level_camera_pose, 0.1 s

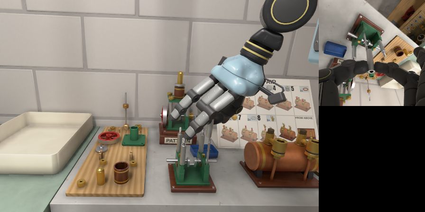R 135 177 455, -35 91 21, -80 -18 -58, 8, tips 0 -19 157, 30 95 176, 0 13 159, -30 95 176. Base. Camera 376, 1 29 96, 100 -4 0
R534544364465591521420482442008t500500500i500500500m500500500r500500500 B500500500

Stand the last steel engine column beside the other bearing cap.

R534546364469592525418487444000t500504498m500494497
